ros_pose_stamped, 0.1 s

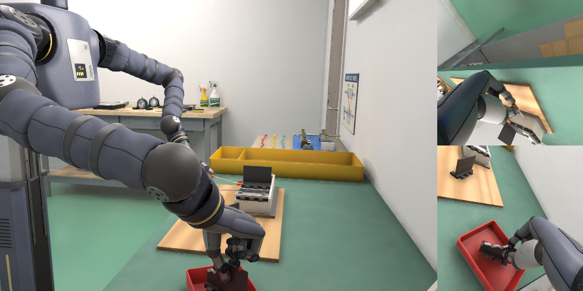R 589 -485 67, 3 7 -100, 68 73 7, 0, tips 15 39 124, 16 53 125, 6 45 63, -10 42 56, -22 41 51. L 469 132 48, 93 -10 -35, 33 63 70, 0, tips 15 -37 125, 16 -56 126, 6 -44 66, -10 -42 59, -21 -40 55. Base. Camera 630 -1007 373, -11 97 -19, 99 12 1
right_pose: {position: {x: 0.5889, y: -0.4846, z: 0.0672}, orientation: {x: 0.364, y: 0.931, z: 0.035, w: 0.000}}
right_gripper: {position: 0.0000}
right_thumb: {thumb_x: 0.0151, thumb_y: 0.0393, thumb_z: 0.1239}
right_index: {index_x: 0.0165, index_y: 0.0527, index_z: 0.1251}
right_middle: {middle_x: 0.0064, middle_y: 0.0455, middle_z: 0.0629}
right_ring: {ring_x: -0.0099, ring_y: 0.0421, ring_z: 0.0559}
right_little: {little_x: -0.0218, little_y: 0.0415, little_z: 0.0507}
left_pose: {position: {x: 0.4687, y: 0.1322, z: 0.0482}, orientation: {x: 0.377, y: 0.729, z: 0.207, w: 0.533}}
left_gripper: {position: 0.0000}
left_thumb: {thumb_x: 0.0154, thumb_y: -0.0372, thumb_z: 0.1248}
left_index: {index_x: 0.0161, index_y: -0.0557, index_z: 0.1258}
left_middle: {middle_x: 0.0062, middle_y: -0.0441, middle_z: 0.0663}
left_ring: {ring_x: -0.0096, ring_y: -0.0417, ring_z: 0.0586}
left_little: {little_x: -0.0211, little_y: -0.0403, little_z: 0.0547}
base: {forward: 0.0000, left: 0.0000, turn_left: 0.000}

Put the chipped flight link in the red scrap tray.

right_pose: {position: {x: 0.5890, y: -0.4847, z: 0.0528}, orientation: {x: 0.364, y: 0.931, z: 0.034, w: 0.001}}
right_thumb: {thumb_x: 0.0160, thumb_y: 0.0468, thumb_z: 0.1219}
right_index: {index_x: 0.0182, index_y: 0.0459, index_z: 0.1228}
right_middle: {middle_x: 0.0064, middle_y: 0.0450, middle_z: 0.0631}
right_ring: {ring_x: -0.0104, ring_y: 0.0417, ring_z: 0.0566}
right_little: {little_x: -0.0212, little_y: 0.0410, little_z: 0.0509}
left_pose: {position: {x: 0.4681, y: 0.1323, z: 0.0485}, orientation: {x: 0.377, y: 0.729, z: 0.207, w: 0.533}}
left_thumb: {thumb_x: 0.0165, thumb_y: -0.0441, thumb_z: 0.1228}
left_index: {index_x: 0.0171, index_y: -0.0494, index_z: 0.1237}
left_middle: {middle_x: 0.0062, middle_y: -0.0441, middle_z: 0.0661}
left_ring: {ring_x: -0.0098, ring_y: -0.0413, ring_z: 0.0586}
left_little: {little_x: -0.0213, little_y: -0.0403, little_z: 0.0542}
base: {forward: -0.0002, left: 0.0000, turn_left: 0.000}
